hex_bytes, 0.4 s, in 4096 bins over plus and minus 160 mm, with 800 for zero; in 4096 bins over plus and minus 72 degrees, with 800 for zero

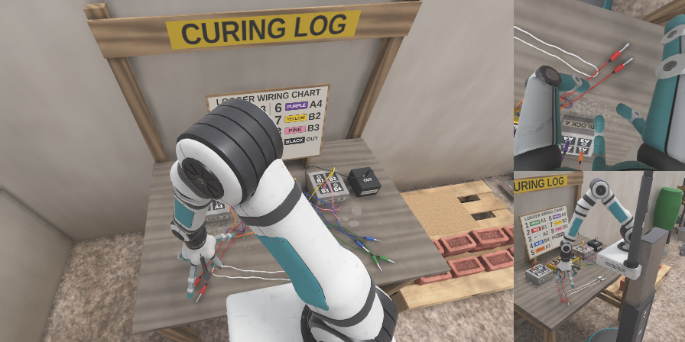R -175 824 305, 1 100 1, -86 0 51, 57, tips 0 -37 138, 113 -36 129, 21 29 138, -21 29 138, -113 -37 129. Base. Camera 976, 0 76 65, 100 0 0

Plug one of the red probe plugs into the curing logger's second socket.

9B18B7B56806802796A34800800800800800800800800800800800800800800800800800800
